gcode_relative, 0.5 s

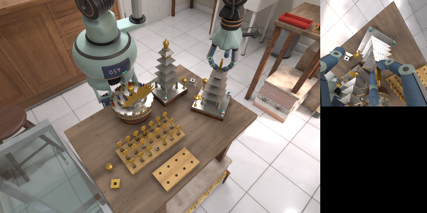R 468 272 208, 1 3 -100, 53 -85 -2, 54, tips 0 -70 147, 14 9 146, -16 10 146. Base. Camera 856 -201 655, -57 31 -76, 51 86 -3

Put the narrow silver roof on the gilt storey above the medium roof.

G91 G1 X0.0 Y0.1 Z-0.3 A0.0 B0.0 C0.0 S73.7
M100 (thumb) 0.0 -12.5 -4.3
M100 (index) 4.4 2.9 -0.2
M100 (middle) -5.0 4.0 -0.2
